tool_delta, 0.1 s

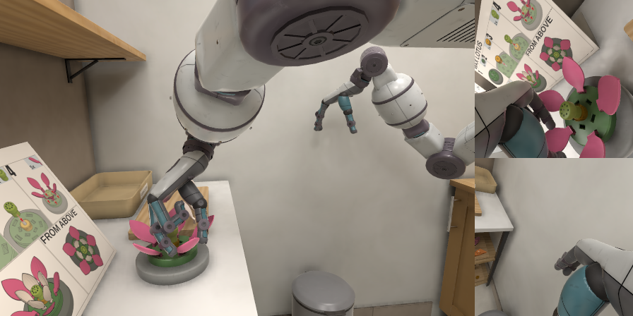R 353 129 1072, 0 100 0, -66 0 75, 119, tips 21 -14 152, 30 130 154, 6 130 155. L -106 274 519, 31 87 -39, 85 -7 52, 25, tips 21 -27 153, 22 -89 155, 9 -56 79. Base. Camera 1151, -1 21 98, 100 2 0

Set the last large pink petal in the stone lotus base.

R500500500500500500500t500500500 L500500500500500500501t500501500i500499500m500500500 B500500500
